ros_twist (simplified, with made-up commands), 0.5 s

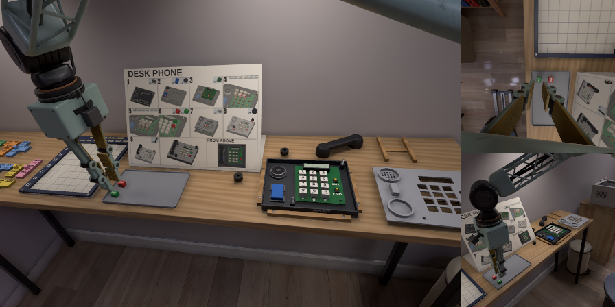R 939 -523 77, -2 1 -100, -13 -99 0, 23. Camera 480 -83 520, 21 -77 -61, -98 -18 -11

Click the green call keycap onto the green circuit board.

twist: {linear: {x: 0.010, y: 0.002, z: -0.028}, angular: {x: 0.00, y: 0.00, z: 0.02}}
gripper: {position: 0.023}
